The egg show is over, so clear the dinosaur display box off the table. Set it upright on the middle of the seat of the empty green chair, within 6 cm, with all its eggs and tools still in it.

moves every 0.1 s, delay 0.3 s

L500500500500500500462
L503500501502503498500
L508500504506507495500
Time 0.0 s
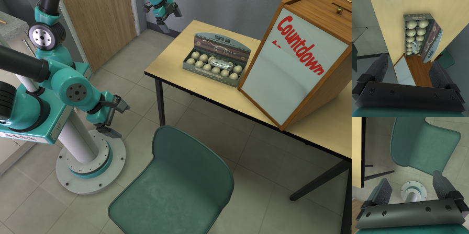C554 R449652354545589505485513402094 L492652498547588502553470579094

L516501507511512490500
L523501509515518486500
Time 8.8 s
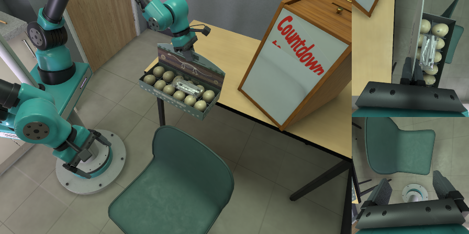C554 R437652321545589492458513410094 L511652431535590473444497417003

L488497447497502502500
L488497449497503502500
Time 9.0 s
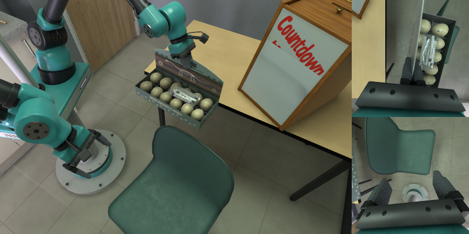C554 R437652321545589492458513410094 L508652420533590472442496419003

L488499448
L488503448497502502500
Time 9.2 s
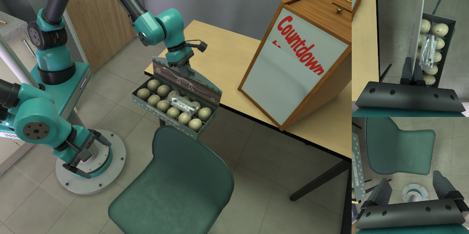C554 R437652321545589492458513410094 L506652408533590471441496419003

L488509450
L488514451497502502500
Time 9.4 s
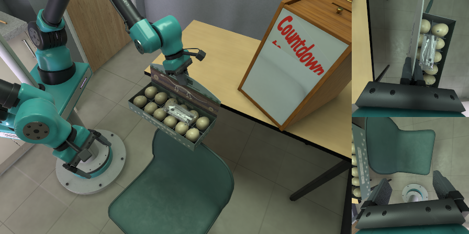C554 R437651321545589492458513410094 L504652397532590470440495420003

L489519454
L490525457498502502500
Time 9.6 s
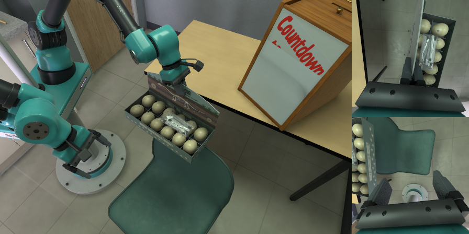C554 R437651321545589492458513410094 L502654385532590470439495421003

L490531462498502502500
L491536465
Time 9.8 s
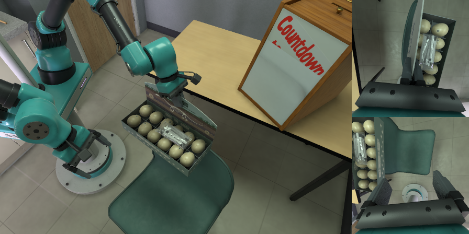C554 R437651321545589492458513410094 L499658375532590469438495422003

L492539469
L493542474
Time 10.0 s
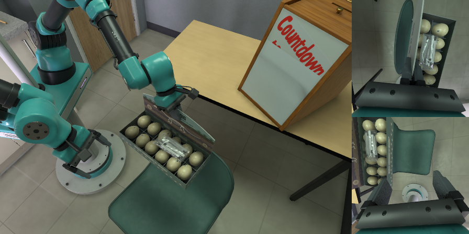C554 R437651321545589492458513410094 L498664365532590469437495422003

L494543477
L494544478498501503500
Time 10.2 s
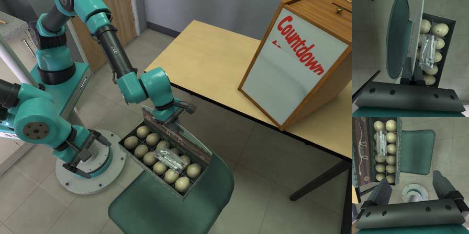C554 R437652321545589492458513410094 L496673357532590468437495423003

L494544478
L493546478
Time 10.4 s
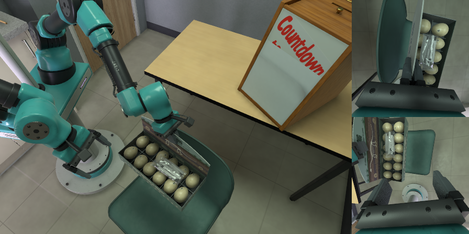C554 R437651321545589492458513410094 L495683352532590469437495423003

L493546479
L494545480
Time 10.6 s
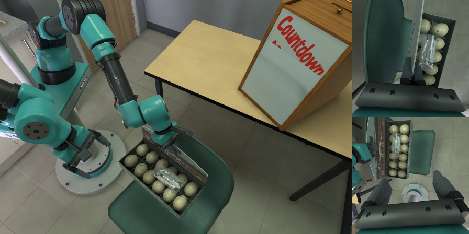C554 R437651321545589492458513410094 L494693347531590468437495423003

L494546482
L494546484
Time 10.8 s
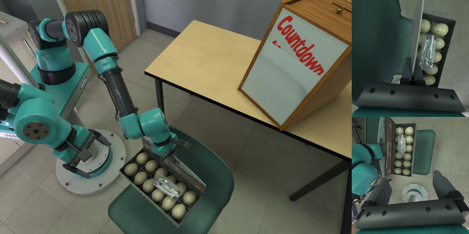C554 R437651321545589492458513410094 L493704341531590468437495423003

L495547486
L495548488
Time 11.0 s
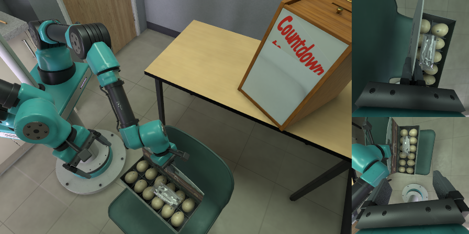C554 R437652321545589492458513410094 L492715337531590468437495423003

L495549491
L496547494
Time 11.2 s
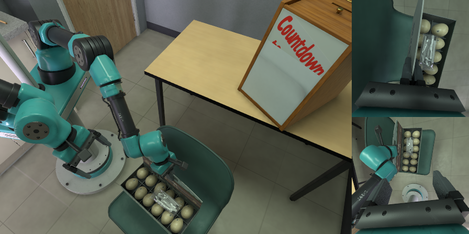C554 R437652321545589492458513410094 L491725333531590468437495423003

L497543497
L498537500
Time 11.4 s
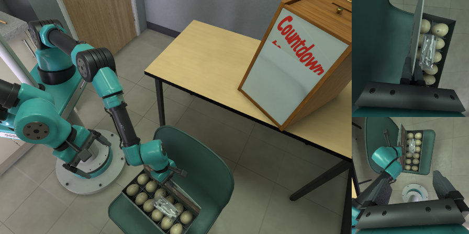C554 R437651321545589492458513410094 L491737330531590468437495423003

L498527502
L498518502
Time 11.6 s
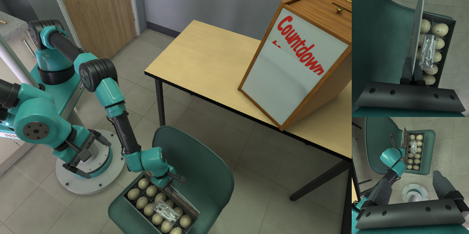C554 R437651321545589492458513410094 L490748328531590469437495423003

L498511501
L498506501
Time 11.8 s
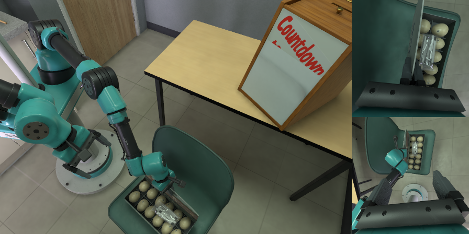C554 R437652321545589492458513410094 L490756328531590469436495423003

L499503501
hold
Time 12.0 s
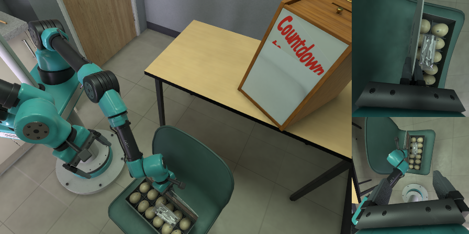C554 R437652321545589492458513410094 L490760328531590469436495423003

hold
L499502500
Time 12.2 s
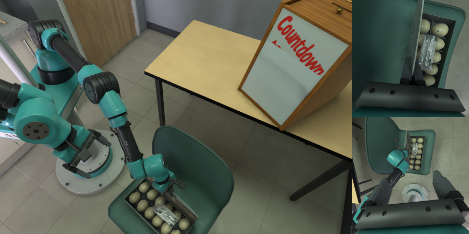C554 R437651321545589492458513410094 L490761328530590468436494423003

hold
hold
